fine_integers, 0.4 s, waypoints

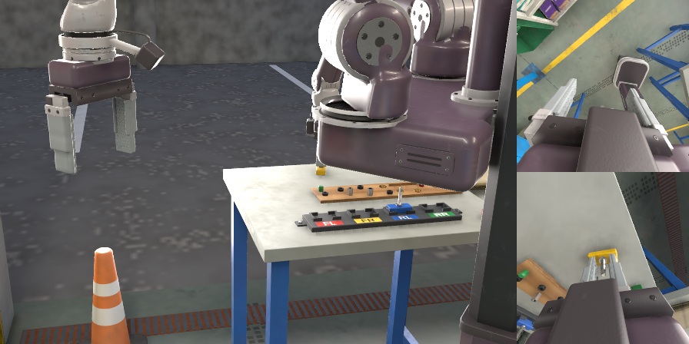R 450 -500 36, 1 0 -100, 43 -90 0, 24. L 324 432 320, 0 0 -100, 0 -100 0, 94. Base. Camera -262 970 562, 50 -80 -33, -85 -53 1
45026,-49974,3561,-30632,-6972,-176,2377,32356,43163,32031,-31410,-2,29,9400,0,0,0

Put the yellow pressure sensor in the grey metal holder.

44998,-49963,3574,-30712,-6893,-95,0,32268,43212,32033,-31414,-3,12,9400,-8,6,1
